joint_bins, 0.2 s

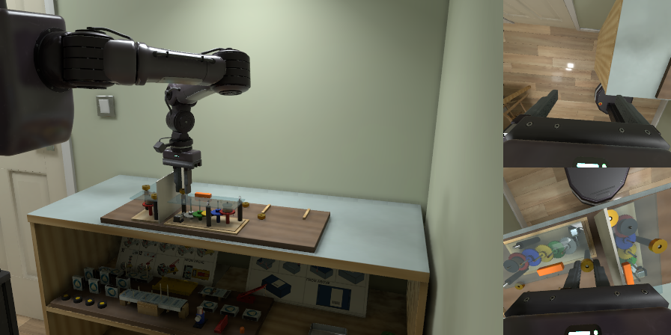R joints 83 48 -100 102 -76 -8 154, 456 -212 106, 0 0 -100, 19 98 0, 23. L joints 142 57 -147 93 -78 25 115, 480 421 290, 0 0 -100, 0 -100 0, 110. Torso joints 838. Base. Camera -648 -799 497, 92 31 -25, 32 -95 0

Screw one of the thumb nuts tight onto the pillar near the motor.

127 128 129 128 128 128 135 88 128 128 128 128 128 128 128 255 128 128 128 128
